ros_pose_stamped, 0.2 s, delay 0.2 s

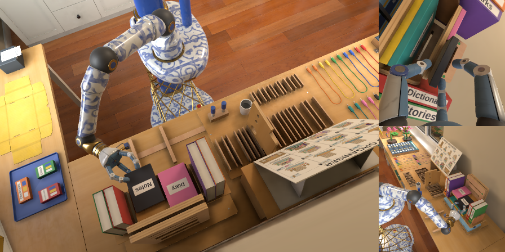R 599 -342 228, 85 53 1, -2 1 100, 48, tips 0 -32 146, 28 16 146, -28 16 146. Base. Camera 929 -170 1129, -42 9 -90, 39 92 -9
pose: {position: {x: 0.5993, y: -0.3416, z: 0.2279}, orientation: {x: 0.337, y: 0.616, z: 0.619, w: 0.352}}
gripper: {position: 0.0481}
thumb: {thumb_x: 0.0000, thumb_y: -0.0324, thumb_z: 0.1463}
index: {index_x: 0.0276, index_y: 0.0163, index_z: 0.1464}
middle: {middle_x: -0.0276, middle_y: 0.0157, middle_z: 0.1461}
base: {forward: 0.0000, left: 0.0000, turn_left: 0.000}

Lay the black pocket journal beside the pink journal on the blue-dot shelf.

pose: {position: {x: 0.5594, y: -0.3406, z: 0.2261}, orientation: {x: 0.349, y: 0.615, z: 0.610, w: 0.357}}
gripper: {position: 0.0516}
thumb: {thumb_x: 0.0000, thumb_y: -0.0338, thumb_z: 0.1462}
index: {index_x: 0.0286, index_y: 0.0168, index_z: 0.1463}
middle: {middle_x: -0.0298, middle_y: 0.0167, middle_z: 0.1460}
base: {forward: 0.0000, left: -0.0002, turn_left: 0.000}
